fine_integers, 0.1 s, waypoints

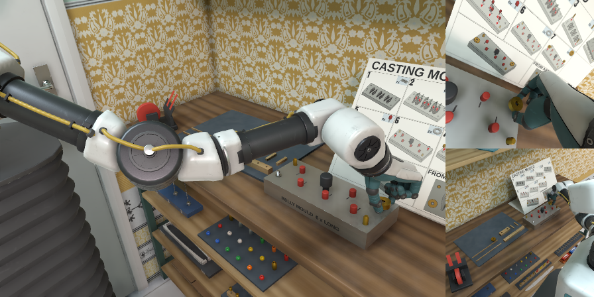R 500 -693 61, 5 -2 -100, 93 -37 5, 11, tips 11 30 124, 15 67 126, 7 45 73, -10 40 66, -21 39 59. Base. Camera -99 -854 522, 63 61 -48, 65 -75 -10
49968,-69273,6112,25619,17426,506,1113,1108,2972,12412,1500,6705,12564,653,4466,7304,-993,4000,6562,-2102,3924,5916,0,0,0

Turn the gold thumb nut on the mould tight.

50045,-68965,6182,25645,17415,535,2061,1714,2306,12452,1384,7329,12556,650,4464,7271,-997,4001,6579,-2105,3928,5869,63,-4,5
